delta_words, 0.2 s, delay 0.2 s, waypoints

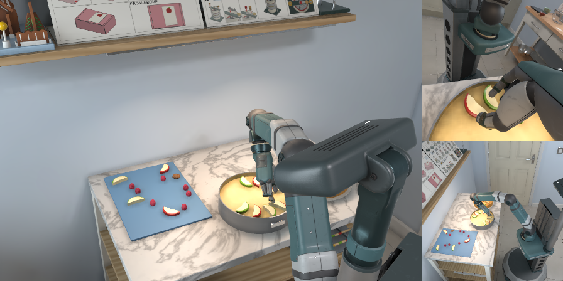R 208 801 1068, 34 94 1, -28 11 -95, 21, tips 15 22 124, 15 72 125, 7 43 74. Base. Camera 894, 1 50 87, 100 -1 0

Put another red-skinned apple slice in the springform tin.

R left 62 up 15 away 1 tipaway 19 cw 25 tipright 12 open 1t500499500i500501500m500500499 B500500500
